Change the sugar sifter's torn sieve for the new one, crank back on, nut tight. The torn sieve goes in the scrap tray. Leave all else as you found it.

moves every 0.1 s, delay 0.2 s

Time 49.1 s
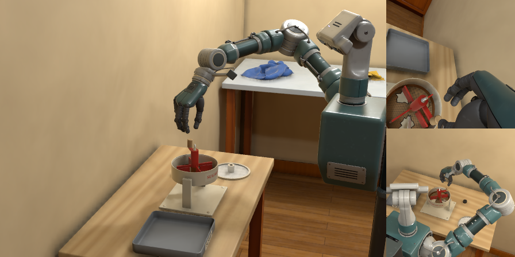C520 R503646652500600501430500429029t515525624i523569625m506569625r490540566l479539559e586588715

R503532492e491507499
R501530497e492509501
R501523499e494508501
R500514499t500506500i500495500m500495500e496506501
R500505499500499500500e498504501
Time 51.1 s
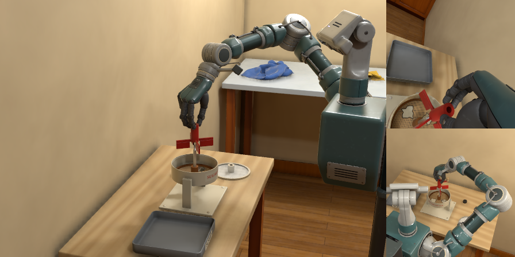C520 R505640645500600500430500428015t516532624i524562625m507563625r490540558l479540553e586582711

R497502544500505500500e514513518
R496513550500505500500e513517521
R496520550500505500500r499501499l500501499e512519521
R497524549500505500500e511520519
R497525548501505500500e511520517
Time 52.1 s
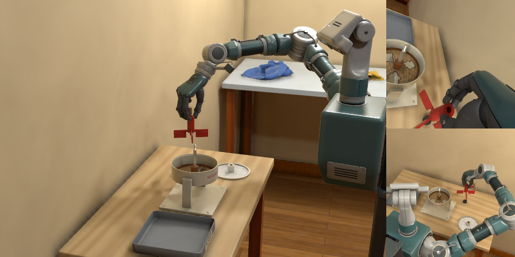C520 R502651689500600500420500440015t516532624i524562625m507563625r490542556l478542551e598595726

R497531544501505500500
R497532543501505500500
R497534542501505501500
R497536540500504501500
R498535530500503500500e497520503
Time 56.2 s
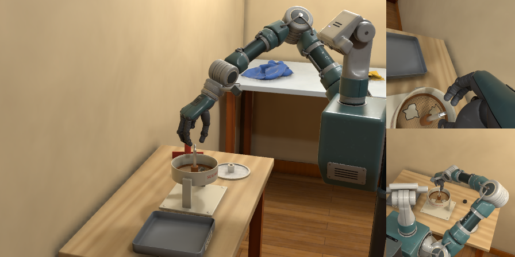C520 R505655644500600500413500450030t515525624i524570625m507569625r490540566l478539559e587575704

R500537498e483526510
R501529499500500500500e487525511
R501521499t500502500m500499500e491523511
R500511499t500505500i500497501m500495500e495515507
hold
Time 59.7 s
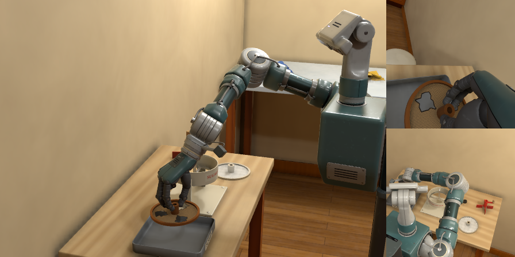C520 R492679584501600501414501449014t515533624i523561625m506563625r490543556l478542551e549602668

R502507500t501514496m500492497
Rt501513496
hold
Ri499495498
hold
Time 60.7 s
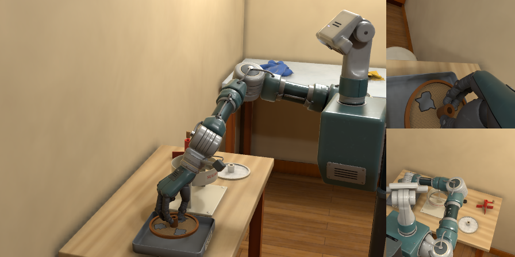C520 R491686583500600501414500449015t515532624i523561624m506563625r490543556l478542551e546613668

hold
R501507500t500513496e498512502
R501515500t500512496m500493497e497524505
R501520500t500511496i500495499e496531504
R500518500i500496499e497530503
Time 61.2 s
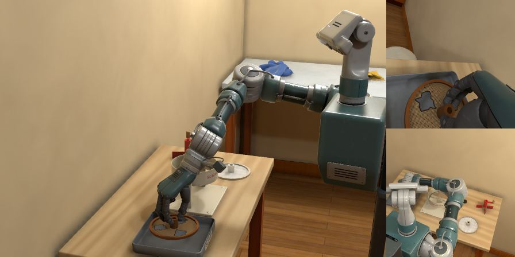C520 R492688583500600500414500449015t515532624i523561624m506563625r490543556l478542551e546614669

R501514500e499523504
R501511500t501509497m499494498e500519504
R501505500t500503499i500499499m500498499e499514504
Rt500499500i500501500m500501500e500511502
Rt500499500i500502500m500502500
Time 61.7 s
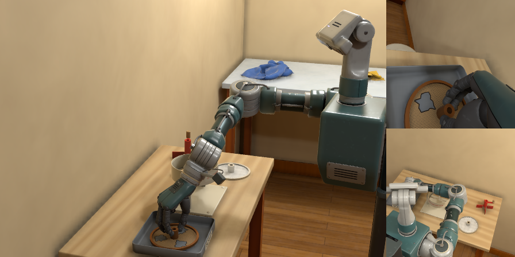C520 R492696583500600500414500449015t515531624i524561625m506563625r490543556l478542551e545627671

Rt500498500i500502500m500502500
Rt500498500i500503500m500502500
Rt500494500i500506500m500505500r500499501l500499501
Ri500505501m500505500r500500503l500500503
Ri500504501r500498506l500499504
R501493500r500499503l501497504e500502502
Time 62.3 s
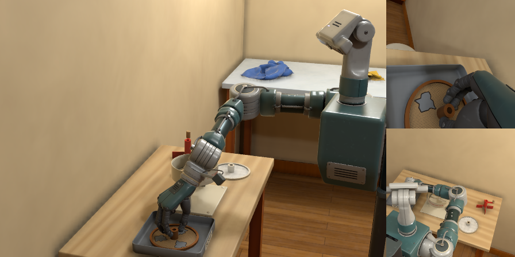C520 R491696584500600501414500449023t515528624i524565624m507567625r490543556l478542551e545630671

R501481500i500501500r500498506l501498505e501507504
R502467502i500501500l500500503e502510508
R504455506r500499505l500501503e502498511
R507449514r500500502l500500502
R510450523
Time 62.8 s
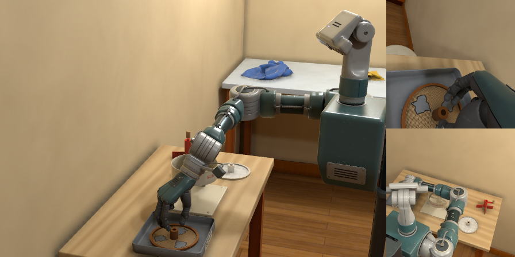C520 R492689584500600500414500449031t515524624i524570625m507570625r490541564l478539558e545632673

R514454531
R516461538l501500500e515477536
R518466542
R520472545
R521477547
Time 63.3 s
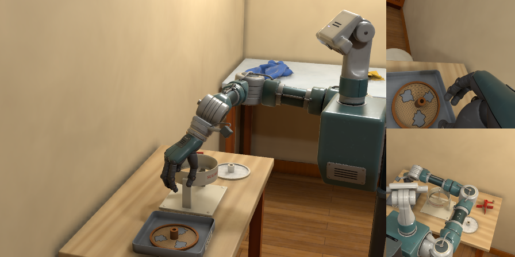C520 R496667594500600500414500449031t515524624i524570625m507570625r490540566l478539560e550622686

R521481549
R521484550
R521488551e536499542
R521491551e539500540
R522495551e542503538
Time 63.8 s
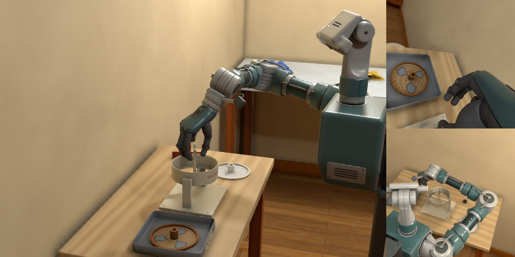C520 R507653621500600500414500449031t515524624i524570625m507570625r490540566l479539559e563618708

R522498551
R522501551500500500500
R521504551
R521507551
R521511550501500500500
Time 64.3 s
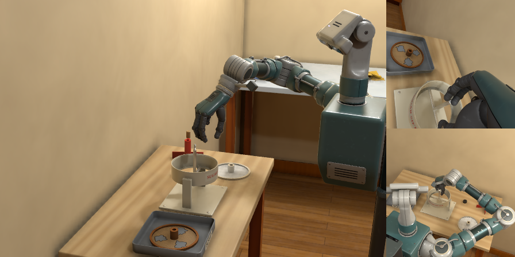C520 R518651649500600500414500449031t515524624i524570625m507570625r490540566l479539559e585621727

R521515549e553512518
R520520548
R518524546
R517530542
R515536538
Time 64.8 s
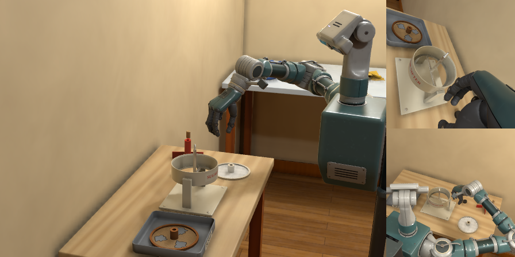C520 R527657673499600500414499449031t515524624i524570625m507570625r490540566l479539559e611628738

R514543532
R510548525
R507546516
R504539508
R502527503e506502500
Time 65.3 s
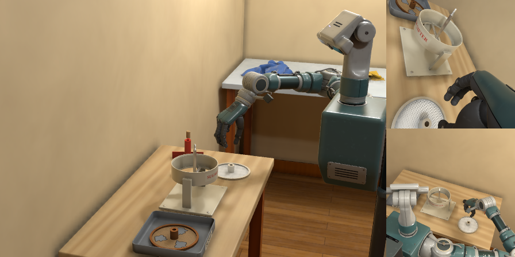C520 R536677694500600500414500449031t515524624i524570625m507570625r490540566l479539559e631635740

Re502499500
R500502499
hold
hold
hold
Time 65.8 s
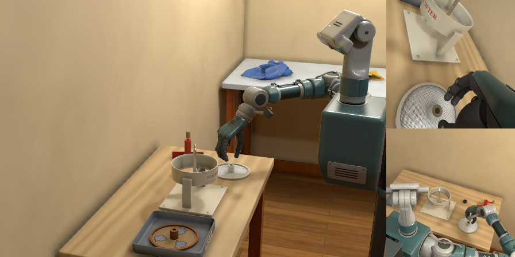C520 R537689696500600500414500449031t515524624i524570625m507570625r490540566l479539559e633637739

hold
R500499497
hold
R500499498
R500499499
hold
R500500498t500501500i500499500m500499500
R502506496t500504500i500498500m500498500
R503513494t500501500i500499500m500499500
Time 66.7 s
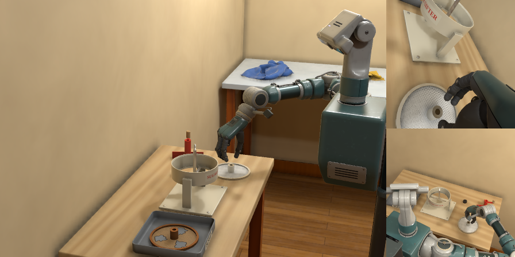C520 R537689696500600500414500449031t515524624i524570625m507570625r490540566l479539559e633637739

R503518494
R502518496t500501500i500498500m500498500
R501512498t500504500i500495500m500495500
Rt500504500
R500500499t500504500i500495500m500495500
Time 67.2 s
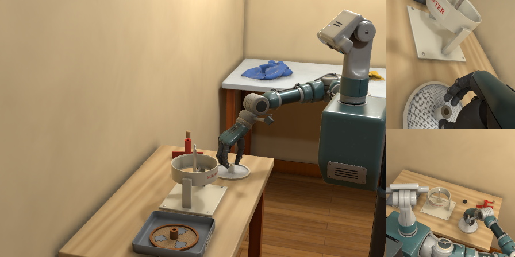C520 R537696694500600500414500449028t515525624i524568625m507569625r490540566l479539559e632639739

Rt500503500
Rt500502500m500499500
Rt501510497i499496498m499496498r500500498l500500499
R500498499t502517494i499492497m499492496r500500497l500500497
R500489499t502519493i498491497m499491496
R500476498t501518494i499490497m500490496r500500497
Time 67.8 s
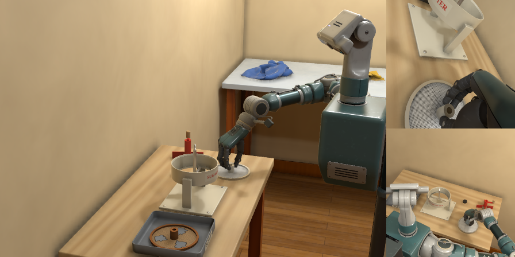C520 R537697694500600500414500449017t515530624i524562625m506563625r490540565l479539559e632639739

R498461494r500500497l501501498
R496452490l501501498
R492449485i498491497r500500497l500501498
R489450480e478487501
R485453474i498492497r499500497l500500498e469484500
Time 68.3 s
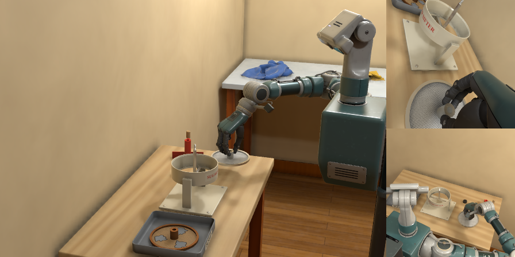C520 R536681692500600500414500449014t515532623i524560625m506562625r491540561l479540555e631636740

R482456471500499500500
R480461467r500501498l500501498
R478464464
R477468461
R475471459r499501499l500501499
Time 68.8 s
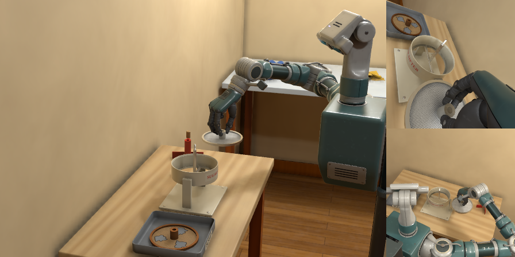C520 R527658679500600500414500449014t514532623i524561625m506562625r490541557l478541552e615629739

R474476458
R473480456500500500500e454483478
R472486455t503518494r500502499e456483475
R472492455
R478501464
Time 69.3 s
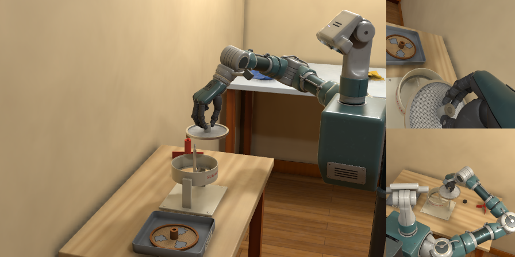C520 R513645658500600500414500449014t514532623i524561625m506562625r490542556l478542551e590621730

R486508476
R494508489
R498504495
R500500498
hold
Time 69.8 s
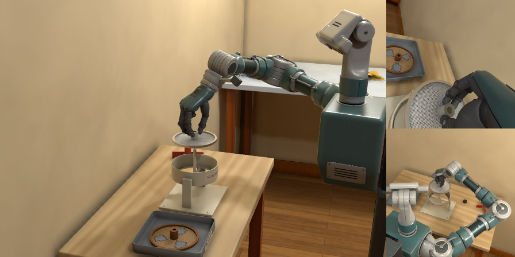C520 R505647645500600500414500449014t515532623i524561625m506562625r490543556l478542551e576618720

R501500499
R502503499500500501500
R502507500500500502500
R502511500
R501513499
R501513498
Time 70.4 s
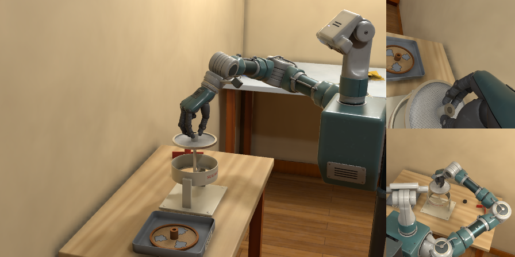C520 R505648645498600500414499449014t515532623i524561625m506562625r490543556l478542551e576619721

R500513498
R500513499
R500515499
R501519499
R501523499e502509502
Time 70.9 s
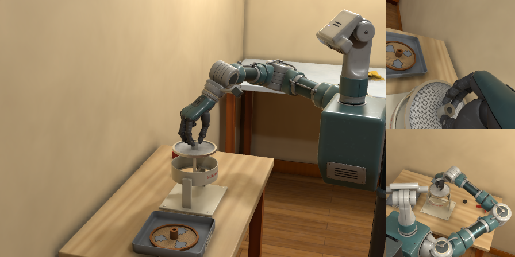C520 R505655645498600500414498449014t515532623i524561625m506562625r490543556l478542551e576623722

R500526499
R500525499
R500525499
R500524499
R501520499
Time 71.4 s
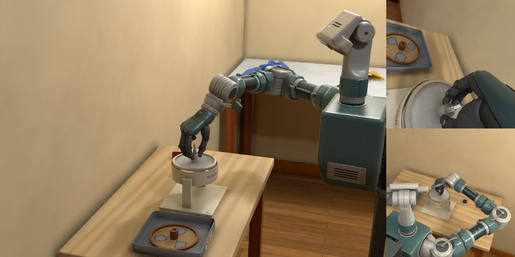C520 R505666645498600500414498449014t515532623i524561625m506562625r490543556l478542551e577628723

R501514499t501514496i498493498m500493497
Rt500505499i499497499m500497499
R500501499t500499500i500501500m500501500
Rt500499500m500501500
Rt500499500i500502500m500502500
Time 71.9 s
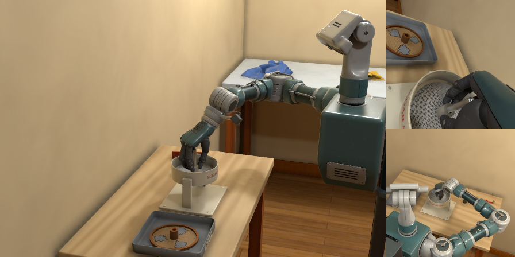C520 R505676645498600500414498449015t515532624i524561625m506562625r490543556l478542551e578633723

Rt500498500i500502500m500502500
Rt500495500i500506500m500505500r500499501l500500501
Rt500494500i500506500m500505500r500498504l500498503
Rl501497505
R501497499r500498506l500499503
